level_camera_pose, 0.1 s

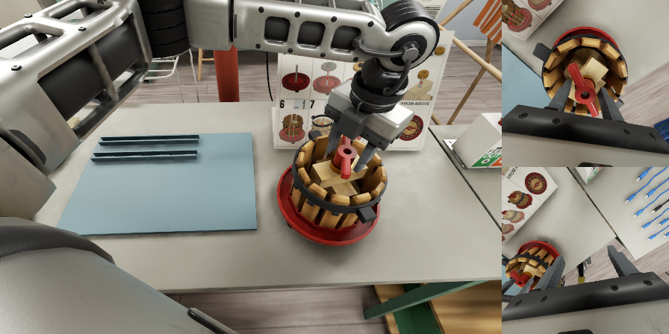R 471 219 275, 0 100 0, 90 0 -44, 80. L 174 337 295, 0 100 0, 65 0 -76, 51. Base. Head 26 52. Camera 520, 0 78 62, 100 0 0
R618555319500600500590500456080 L544584324500600500565500424051 B500500500 E500500

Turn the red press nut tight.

L544584324500600500565500424059
